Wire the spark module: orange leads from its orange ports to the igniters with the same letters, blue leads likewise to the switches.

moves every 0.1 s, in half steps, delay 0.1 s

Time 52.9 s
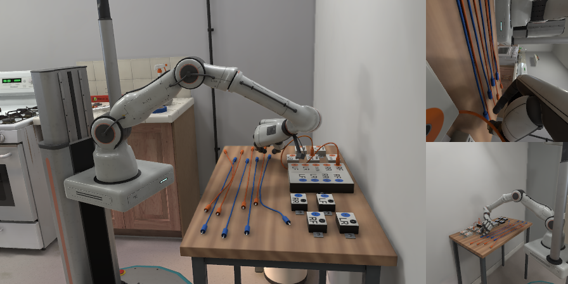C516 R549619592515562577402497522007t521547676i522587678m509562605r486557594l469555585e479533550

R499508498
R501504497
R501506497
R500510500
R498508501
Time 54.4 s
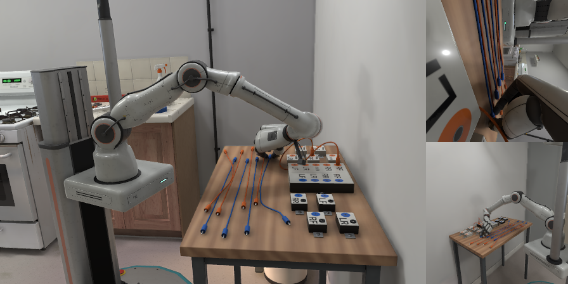C516 R549622592515562577403497522000t520553677i522583678m509562605r486557594l469555585e480534549

R496500501t503518494i503481494m500499495r500500496l501501496
R496486501t503518494i504480493r500500496
R497468499497496497500t502516495i503482494m500500495r500500496l501501496
R500446496489488489500t502511496i502488496m500500496r500500496l501501496
R503436490483480483500t502509497i501490497m500500496r500500496
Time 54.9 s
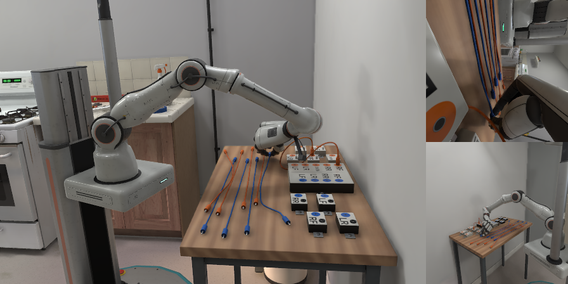C516 R549616592514564576402501518000t521554677i523581678m509562598r486557588l470557579e478531551

R505434485480478482500t502511496i502489496m500500496r500501496l500501497
R508436482478476483500t502513496i502488496m500500496r499501496l500501497
R511438478477476481500t502514495i502486495m500500496r499501496l500501497
R513440473477476481500t502516495i502485495m500500496r499501496l500501497
R515446466479476480500m500501496
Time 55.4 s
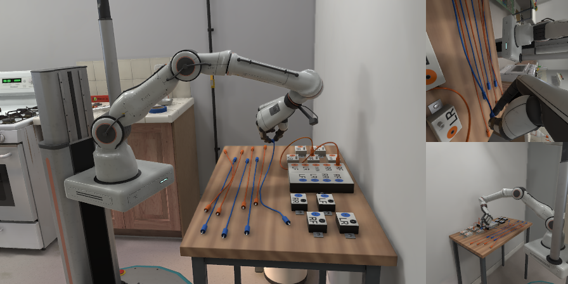C516 R552600586511576564402520494000t521554676i523580678m509562592r486558582l469559574e474524555

R517452461479476480500r500502498l500501498
R519460456477476481500t502515495m500502498
R520468453477478481500
R521478451477478481500r499502499
R522482448477476481500
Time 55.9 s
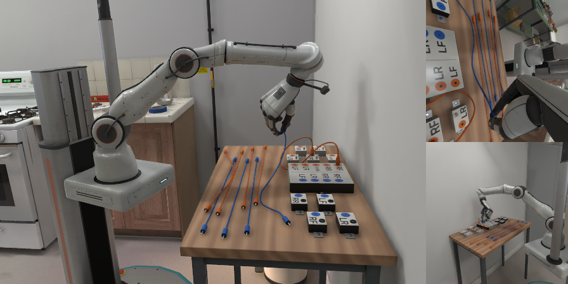C516 R558591573513585551411533468000t521554676i523581678m509564589r486560580l469560572e473523557

R523488445477476481500
R525492445479478480500
R523496445478478478500
R523498444477478479500
R523496444477478479500
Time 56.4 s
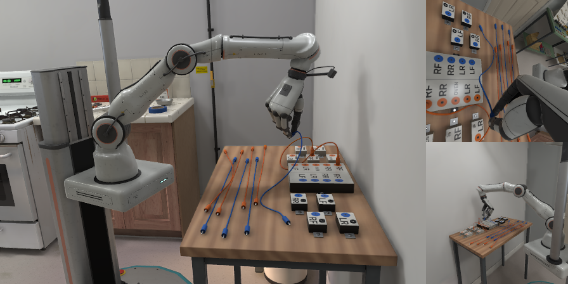C516 R565590557519591537428539442000t521554676i523581678m509564589r485561579l469560572e470519558

R523496444477478479500
R523496444477476479500
R523498444477476479500
R521498444478478478500
R521498444478478478500
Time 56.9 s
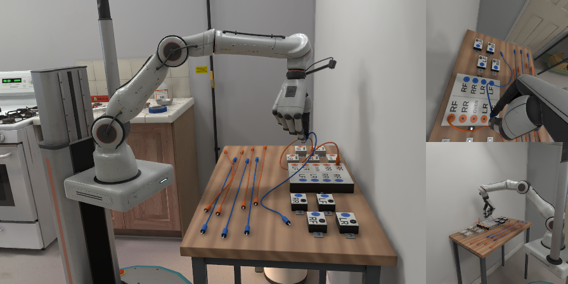C516 R573590541529593524451536421000t521554676i523581678m509564589r485561579l469560572e463512557

R521498444477478479500
R521500444477478479500
R520502442478478477500
R519506441478478477500
R520510442478478478500
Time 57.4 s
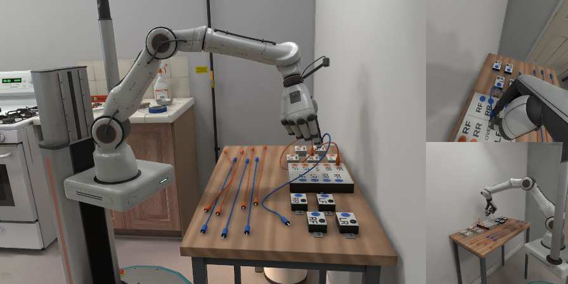C516 R580591525542590514476525406000t521554676i523581678m509564589r485561579l469560572e455505555

R522514446478478478500
R520520447477478479500
R516528448477478479500
R513540456478478478500
R509548464480480478500
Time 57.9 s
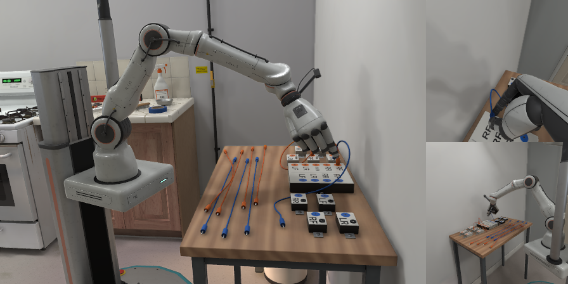C516 R586597511555583507501507400000t521554676i523581678m509564589r485561579l469560572e452503552

R503548481485486484500
R498540494492492490500
R496522500
R496508500
Rt502513496i502487495
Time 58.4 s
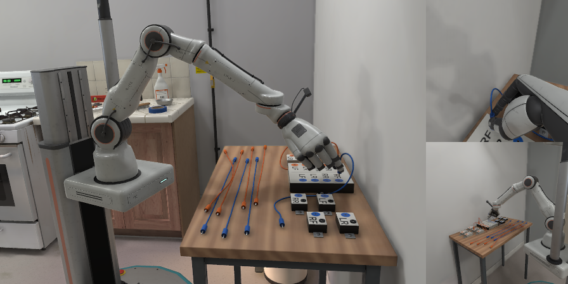C516 R587605508561579506509500400000t521554676i523581678m509564589r485561579l469560572e453504551

Rt501508498i501492497
Rt501507498i501493498
hold
Rm500499501l501499501
Ri501493498r500500501
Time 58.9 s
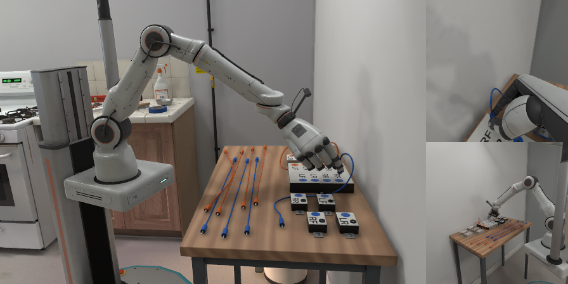C516 R587606508561579505509500400000t521553677i523581678m509564590r485561580l469559572e453505551

hold
hold
R496506501495500498500t501508497i501492497r500500499
R495512504490500496500t501509497i501491497m500500499
R497512503492500497500t501510497i501490497l500501499
R498508501t502512497i502489497
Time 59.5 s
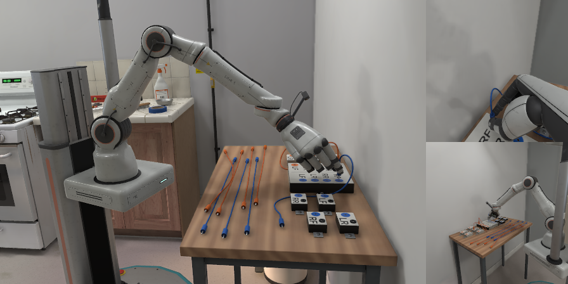C516 R587608509562578502509495401000t521553676i523581678m509563590r486561580l469559573e454505552

R497510499t501510497i501491497m500501499r500501499
R497510499t501509498
R497512499
R496518500t501510497
R496516500t501512496i502489496
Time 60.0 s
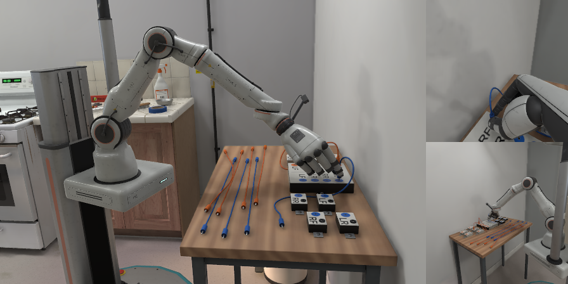C516 R587610509563578502509495401000t522553677i523580678m510564589r486561579l469560572e456506551

Rt500514496i502487496
Rt500515495i502485495
Rt500517494i503484494
Rt502522492i504479492m500499501
R498508501t503530488i506471487
R498508501t503531487i505470486
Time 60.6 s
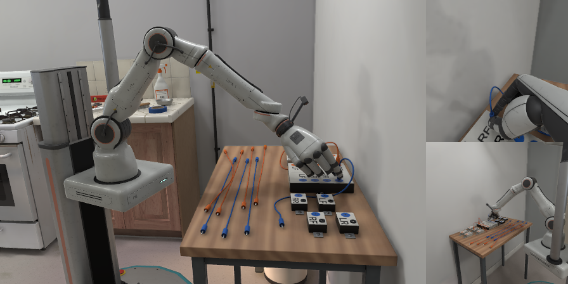C516 R587611509563578501509495401000t522554676i523580678m510564589r486561579l469560572e456506551

R497512499t503531487
R497514499i506470487
R497516499
R497518499
R496520501
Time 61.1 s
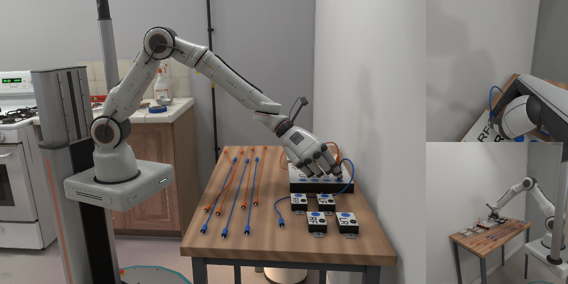C516 R587611509563577501509494401000t524555676i523580678m510564590r486561579l469560572e456507551

R496522501
R498524501
R498526501
R497526499
hold
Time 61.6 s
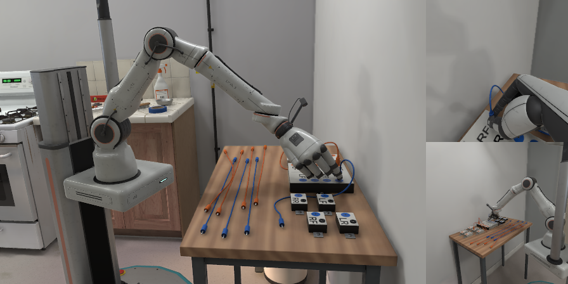C516 R587612508564577501509494401000t525555676i523580678m510564590r486561579l469560572e456507551

R497518499
R498508501
R498508501501498502500
hold
hold
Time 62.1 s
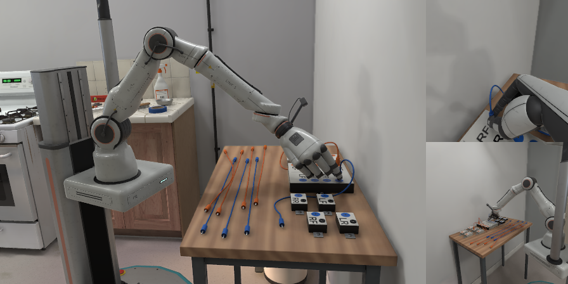C516 R587612508564577502510494401000t525555676i523579678m510564590r486561579l469560572e456506551

R498504501
R498500501
R498498501
hold
R498498501
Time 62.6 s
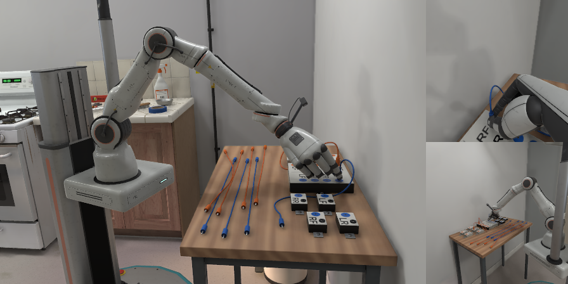C516 R587611508563578502510495401000t525555676i523580678m510564590r486561579l469560572e456506551

hold
hold
R497498499t500516495i503484495
R497496497t501500500i500499500
R497494497t500499500i500501500
R499492498t500499499i500501499
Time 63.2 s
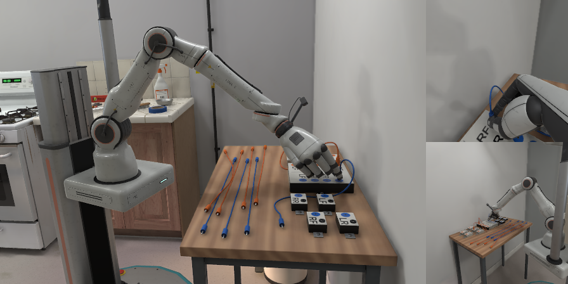C516 R587611508563578502510495401000t525553677i523581678m510564590r486561579l469560572e455506551

R502486499t500499499i500502499
R504480500t500498500i499503500
R504476500
R504478500
Rt499498500m500500503r500498503l501498503
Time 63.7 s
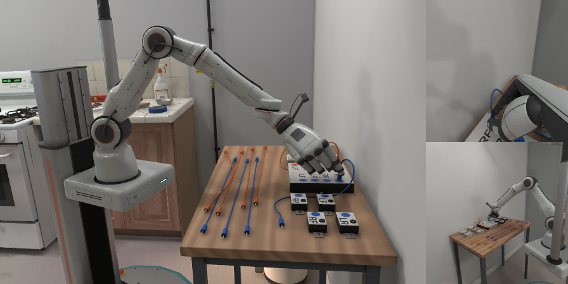C516 R588607508563578502510495401002t524550676i522584678m510564590r486561579l469560572e454505551

Rt498498500m500496506r500496505l500498505
R497498499m499498509r500497510l501497508
Rm499500505l500499505
Rt499502500i501498500m499501510r500499509l501498508
Rt499505500i501495500m500501508l501499505
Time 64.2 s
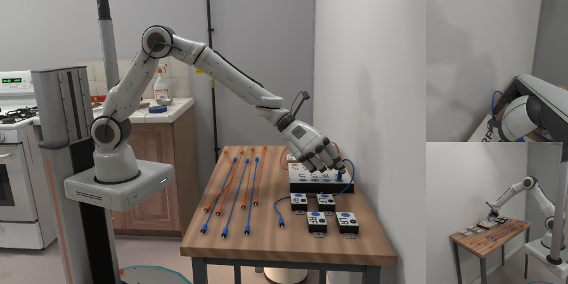C516 R588606508563578502510495401003t522548676i522585678m509562598r486558589l469557580e454505551

R500498500
Rt500504500i500495500
Rt500504500i500495500
Rt499504500i500495500
Rt500501500i500498500
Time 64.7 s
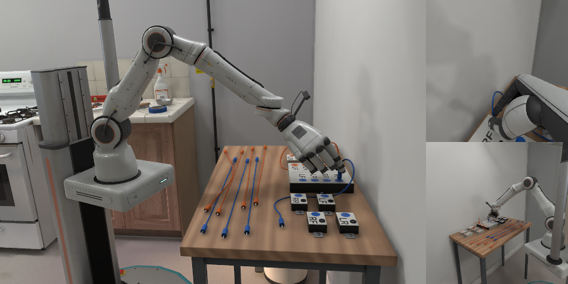C516 R589606508563578502510495401000t522554677i523579679m509562605r486557594l470555584e454505551

R497500499t500507498i501492498m500500498r500501498l501500499
R497502499t501513496i502486495m500499495r500500496l501500496
Rt501516495i503484494r500500496
R497504499m500500495r500500496l501501496
R497506499m500500495r500500496l501501496
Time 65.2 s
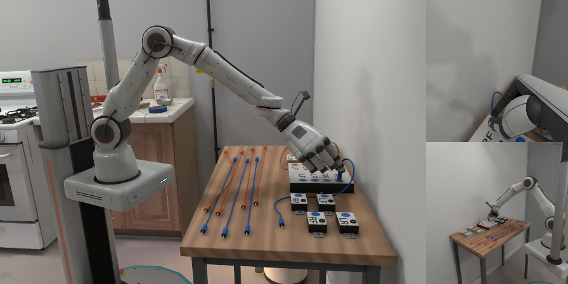C516 R589606508563578502510495401000t522555677i523577678m509561601r486557590l470556581e455506551

R497508499r500500496
R496512500m500500496r500501496l500501497
R496514500m500500496r500501496l500501497
R496516500
R496518500m500500496r499501496l500501497
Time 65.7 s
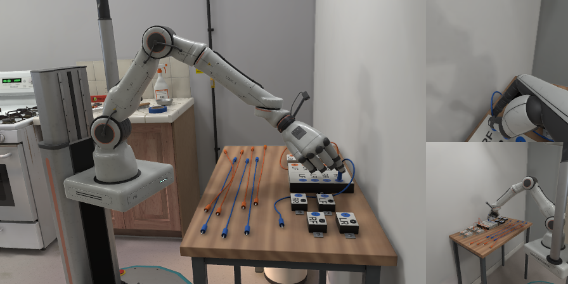C516 R589607508564577502510495401000t523555677i524577679m509562594r486557584l470558576e455506551

R496522500
R496524500m500501497r499502498l500501498
R496526500
R496528500m500502498r500502499l500501499
R496530500
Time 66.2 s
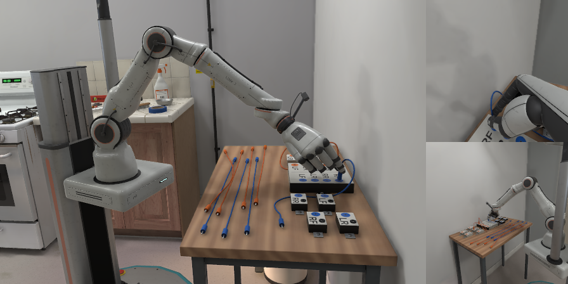C516 R589607508564577502510494401000t524555677i524577679m509563590r486559581l469559573e455506551

R496532500r500502499
R496534500
R497536499
R497536499
hold
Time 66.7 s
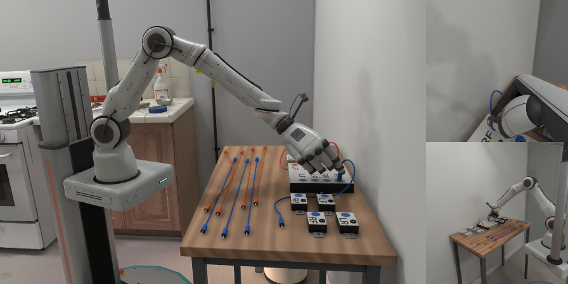C516 R588608508565576502510494401000t526556677i524577679m509564589r486561580l469560572e455506551

R498524501
R498514501
R500512500
hold
hold
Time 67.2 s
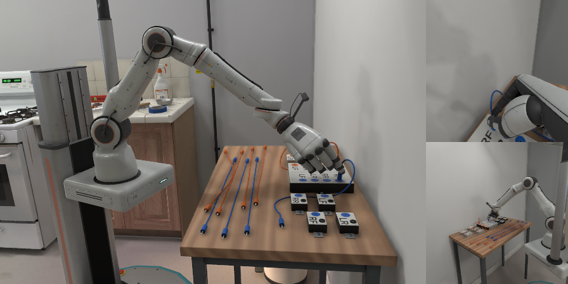C516 R588607508564577502510494401000t525556677i524577679m509564589r486561580l469560572e455506551

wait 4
R498516501t498516495i503482494
R496520500t498517494
R496522500
R498524501i502482493
R498526501
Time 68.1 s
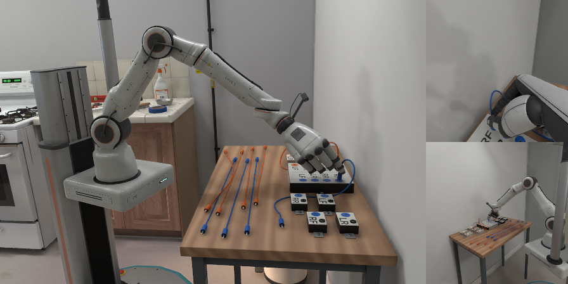C516 R588608508564577502510494401000t526556677i524577679m509564589r486561580l469560572e455506551

R497530499
R496532500
R496534500
R497538499
R496540500
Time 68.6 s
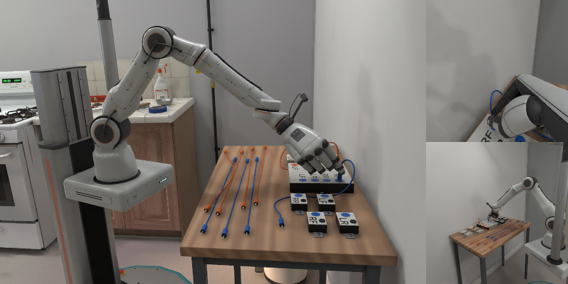C516 R588608508565576502510494401000t526556677i524577679m509564589r486561580l469560572e455506551

R496542500
R497544499
R499538498t497516495i502483494
hold
Rt496512497i501488496m500500501l501499501
Rt496507498i501492498m500499504r500499502l501499503
Rm500499506r500498504l501498504
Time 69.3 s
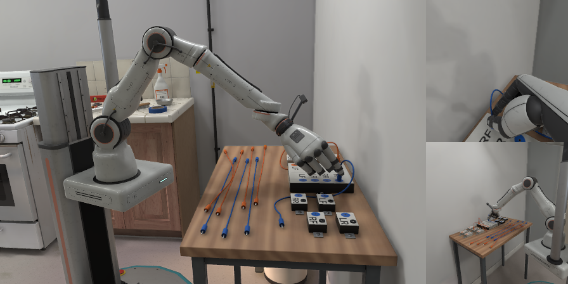C516 R588609508565576502510494401000t526555677i524577679m509564589r486561580l469559573e455506551

R500532500m500499506r500498505l501498504
R500522500
R503516501
R502512499m500499502r500500502l501500502
R500510500
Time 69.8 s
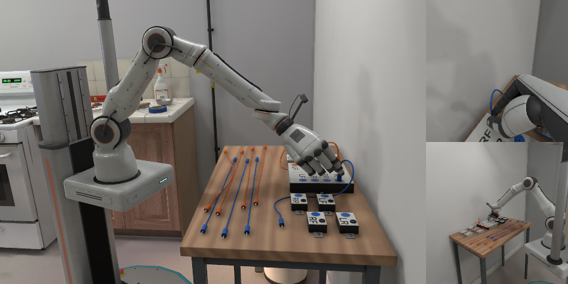C516 R588608508564577502510494401000t526554677i524577679m509563596r486559585l470557577e455506551

Rt497510497i501490496m500500501r499500500l501500500
Rt497511497i501489496m500501499r500500499
Rt497512497i501488496m500501498r500500498l500501498
Rt498513496m500500497r500501498
Rt498510496i502490496m500500499r500500499
R499510498t497502498i500498498m500500503r500500503l500499502
